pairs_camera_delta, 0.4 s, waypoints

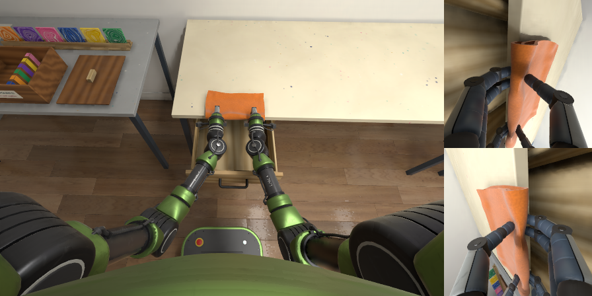R 139 -143 955, 2 -39 92, -2 92 39, 13, tips 0 -14 146, 12 17 147, -12 16 147. L -21 -146 956, 2 -39 92, 2 -92 -39, 18, tips 0 19 145, 12 -16 147, -12 -16 147. Base. Head 0 63. Camera 1602, 0 -45 -89

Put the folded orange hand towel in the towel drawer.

R: position x=+0 y=+0 z=-3 grip=-13 thumb thumb_x=+0 thumb_y=+9 thumb_z=-1 index index_x=+0 index_y=-8 index_z=-1 middle middle_x=+0 middle_y=-9 middle_z=-1 | L: position x=+0 y=+0 z=-3 grip=-18 thumb thumb_x=+0 thumb_y=-7 thumb_z=+0 index index_x=+0 index_y=+8 index_z=+0 middle middle_x=+0 middle_y=+8 middle_z=+0
